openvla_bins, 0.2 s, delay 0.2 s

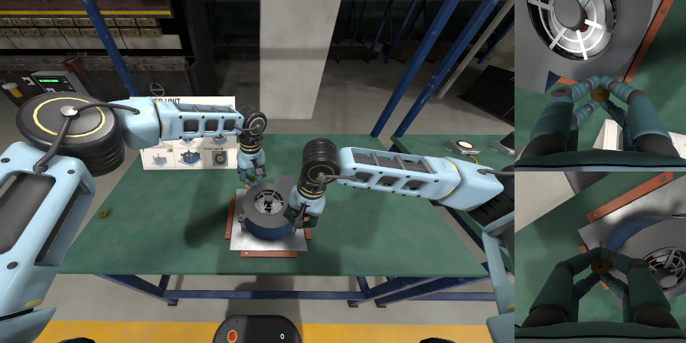R 119 135 485, 0 70 72, -90 -31 30, 0, tips 19 -2 130, 19 4 130, -19 3 129, -19 -3 130. L -19 26 587, 0 70 72, -96 21 -20, 0, tips 18 6 132, 19 -7 132, -19 -6 132, -19 7 131. Base. Head 0 46. Camera 552, 0 -69 -72

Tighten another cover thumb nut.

129 128 128 130 189 191 0 128 128 128 128 128 128 128 128 128 128 128 128 128 128 129 128 188 190 0 128 127 126 128 130 125 128 130 126 128 127 125 128 128 128 128 128
